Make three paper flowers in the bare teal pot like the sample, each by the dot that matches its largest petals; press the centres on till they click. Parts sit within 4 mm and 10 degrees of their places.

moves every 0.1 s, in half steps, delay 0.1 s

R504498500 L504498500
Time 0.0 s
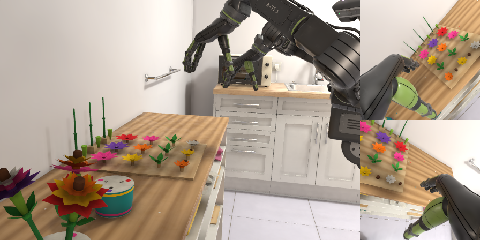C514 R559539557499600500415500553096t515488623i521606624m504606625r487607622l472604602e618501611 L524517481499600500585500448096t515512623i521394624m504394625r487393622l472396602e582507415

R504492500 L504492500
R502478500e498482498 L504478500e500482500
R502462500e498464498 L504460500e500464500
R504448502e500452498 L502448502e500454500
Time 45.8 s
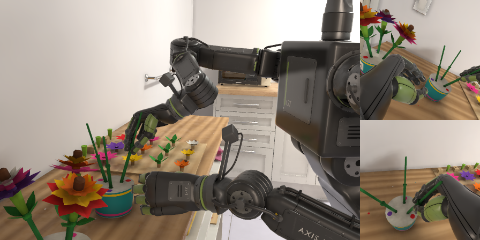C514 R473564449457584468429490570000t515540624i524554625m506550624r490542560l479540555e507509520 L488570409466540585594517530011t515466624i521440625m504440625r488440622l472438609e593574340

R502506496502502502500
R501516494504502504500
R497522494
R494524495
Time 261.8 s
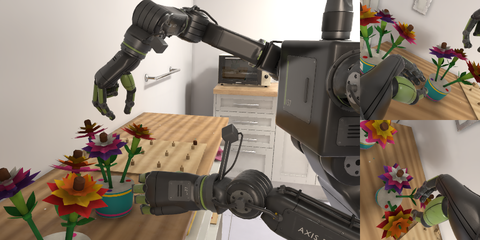C514 R467539445508595529406517470023t515528624i524565625m506566625r490540566l479539560e511488511 L488570409466540585594517530011t515466624i521440625m504440625r488440622l472438609e593574340

R531518600499538506500
R533518602497538506500
R533520602497538506500
R533522600499538506500
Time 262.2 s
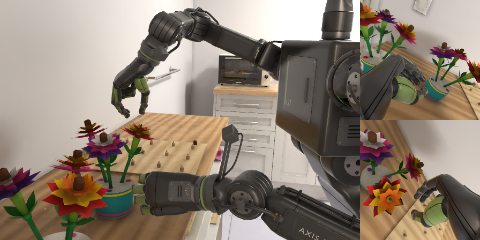C514 R473543466510596525401511498023t515528624i524565625m506566625r490540566l479539560e515487529 L488570409466540585594517530011t515466624i521440625m504440625r488440622l472438609e593574340

R533522598499538506500
R535522599499538506500
R535522599499538506500
R537522599499538506500
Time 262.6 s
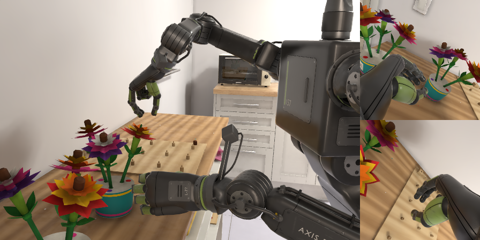C514 R480549487512597520404507526023t515528624i524565625m506566625r490540566l479539560e522490544 L488570409466540585594517530011t515466624i521440625m504440625r488440622l472438609e593574340

R537524597497538506500e545516563
R540524595497538506500
R540524595499538506500
R540526595499538506500
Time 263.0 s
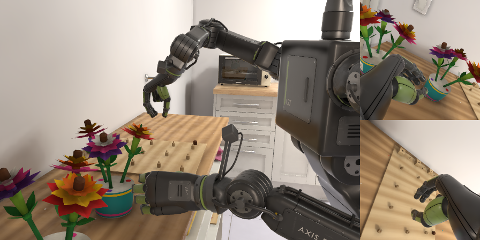C514 R488554508512598514415503552023t515528624i524565625m506566625r490540566l479539560e532494559 L488570409466540585594517530011t515466624i521440625m504440625r488440622l472438609e593574340

R540526593499538506500
R542526591499538506500
R542528591499538506500
R544530590497538508500
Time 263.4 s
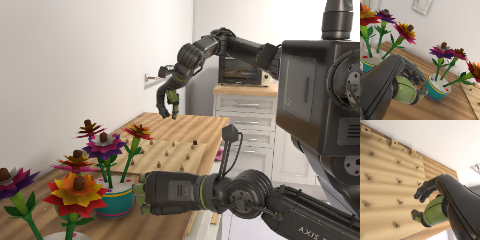C514 R496560528511599509433500574023t515528624i524565625m506566625r490540566l479539560e545502571 L488570409466540585594517530011t515466624i521440625m504440625r488440622l472438609e593574340

R544530590497538508500
R546532588499538506500
R547534586499538506500
R547536584499538506500
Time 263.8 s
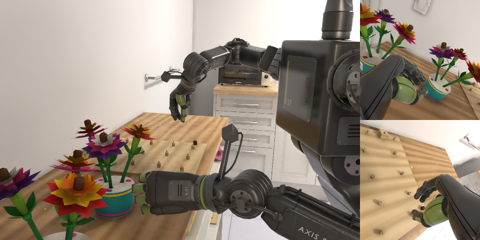C514 R505567548508600504456499590023t515528624i524565625m506566625r490540566l479539560e562511580 L488570409466540585594517530011t515466624i521440625m504440625r488440622l472438609e593574340

R547542580499538508500
R550548574499538508500
R545548563499534506500
R535546546500528504500
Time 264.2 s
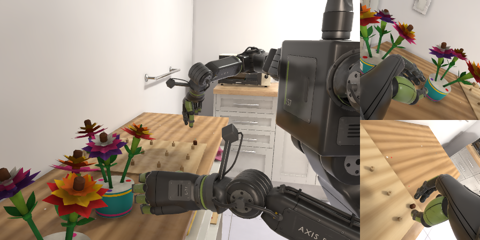C514 R515577565503600501484499599023t515528624i524565625m506566625r490540566l479539560e579519584 L488570409466540585594517530011t515466624i521440625m504440625r488440622l472438609e593574340

R523540527500522504500
R513530513500516502500
R506520505500510502500
hold
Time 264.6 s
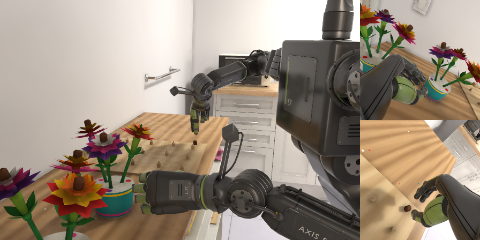C514 R520586573501600500501500600023t515528624i524565625m506566625r490540566l479539560e584520584 L488570409466541585594517530011t515466624i521440625m504440625r488440622l472438609e593574340

hold
hold
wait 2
R499498494
hold
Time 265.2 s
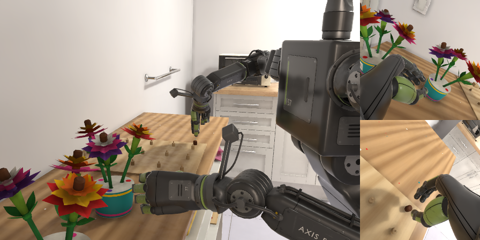C514 R520587573500600500503500600023t515528624i524565625m506566625r490540566l479539560e584520584 L488570409466540585594517530011t515466624i521440625m504440625r488440622l472438609e593574340

hold
R500498498
hold
Rt500498500i500502500m500501500
R500508500
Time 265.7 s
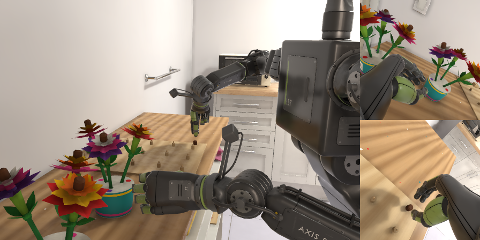C514 R520587572500600500503500600023t515528624i524565625m506566625r490540566l479539560e583520584 L488570409466540585594517530011t515466624i521440625m504440625r488440622l472438609e593574340

R500520500t500499500
R500528498
R500530498
R500526498
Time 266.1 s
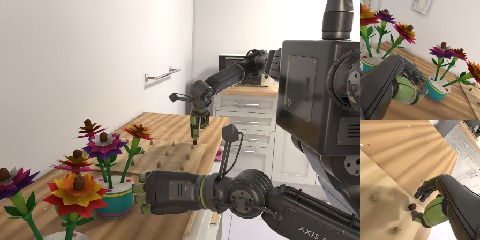C514 R520592572500600500503500600026t515526624i524567625m506567625r490540566l479539560e582520584 L488570409466541585594517530011t515466624i521440625m504440625r488440622l472438609e593574340

R502520498
R502510498
hold
hold
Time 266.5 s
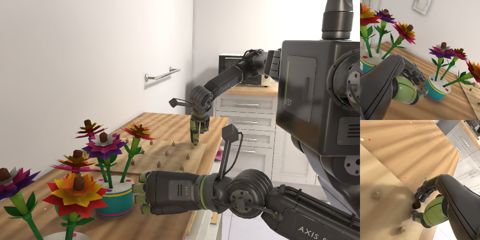C514 R520596572500600500503500600026t515526624i524567625m506567625r490540566l479539560e579519584 L488570409466541585594517530011t515466624i521440625m504440625r488440622l472438609e593574340

Rt500502500i500497500m500497500
Rt500505500i500495500m500495500
Rt500505500i500495500m500495500
Rt500504500i499495500m500495500
Rt500504500i499495500m500495500
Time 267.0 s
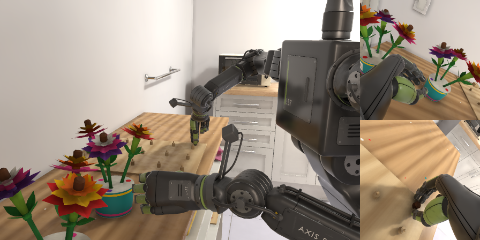C514 R520596572500600500502500600017t515530624i524563625m506563625r490540566l479539560e579519584 L488570409466540585594517530011t515466624i521440625m504440625r488440622l472438609e593574340

Rt500504500i500495500m500495500
Rt500504500i500495500m500495500
Rt500502499i500499499m500499499
Rt500506498i499498499m500498498r500500499l500500499
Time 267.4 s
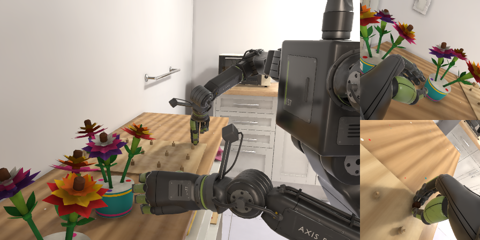C514 R520596572500600500503500600010t515533625i524558626m506558626r490540566l479539560e579519584 L488570409466540585594517530011t515466624i521440625m504440625r488440622l472438609e593574340

Rt501510497i499497499m500497498r500500497l501500497
Rt501509498i499496499
R500486500i499495498m499495498r500500497l501500497
R500470498t500507498r500500497l500500497
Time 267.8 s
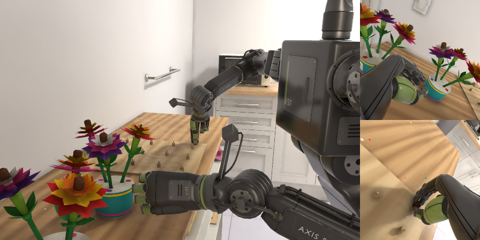C514 R520596572500600500503500600009t516534624i524558626m507558625r490540564l479539557e579519584 L488570409466541585594517530011t515466624i521440625m504440625r488440622l472438609e593574340

R495462487r500500497
R485462474r500500497l500500498
R467470450t501508498m500496499r500500497l500501498
R454480424498504500500
